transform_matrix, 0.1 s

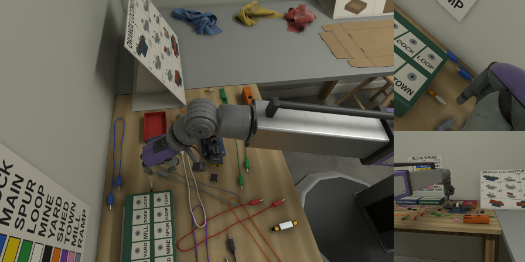R 864 -138 50, 0 0 -100, 100 -1 0, 18, tips 15 22 122, 15 75 123, 7 35 81, -8 30 72, -18 31 65. Base. Camera 804 129 625, -8 -55 -83, -99 14 0
matrix: 0.011 1.000 -0.001 0.864 1.000 -0.011 -0.001 -0.138 -0.001 -0.001 -1.000 0.050; gripper: 0.018; thumb: 0.015 0.022 0.122; index: 0.015 0.075 0.123; middle: 0.007 0.035 0.081; ring: -0.008 0.030 0.072; little: -0.018 0.031 0.065
base: 0.000 0.000 0.000

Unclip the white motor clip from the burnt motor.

matrix: 0.012 1.000 -0.003 0.820 1.000 -0.012 -0.001 -0.166 -0.001 -0.003 -1.000 0.064; gripper: 0.014; thumb: 0.015 0.025 0.123; index: 0.015 0.074 0.123; middle: 0.006 0.035 0.083; ring: -0.009 0.030 0.077; little: -0.018 0.032 0.071
